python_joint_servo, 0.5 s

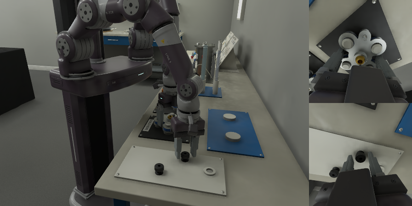R joints -7 46 25 79 0 30 -130, 499 -135 29, 0 0 -100, 68 73 0, 42. L joints -30 30 33 106 1 11 6, 340 28 34, 0 0 -100, -39 -92 0, 89. Torso joints 681. Base. Camera 773 -695 447, -54 76 -37, 81 58 1
right.servo_j([-0.124, 0.798, 0.433, 1.382, -0.006, 0.528, -2.262])
right.gripper.move(0.042)
left.servo_j([-0.522, 0.519, 0.579, 1.854, 0.012, 0.188, 0.111])
left.gripper.move(0.089)
torso.move(0.681)
base.move(0.000, 0.000, 0.000)

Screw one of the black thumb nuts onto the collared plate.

right.servo_j([-0.121, 0.796, 0.433, 1.384, 0.004, 0.528, -2.274])
right.gripper.move(0.019)
left.servo_j([-0.522, 0.523, 0.581, 1.852, 0.012, 0.185, 0.112])
left.gripper.move(0.094)
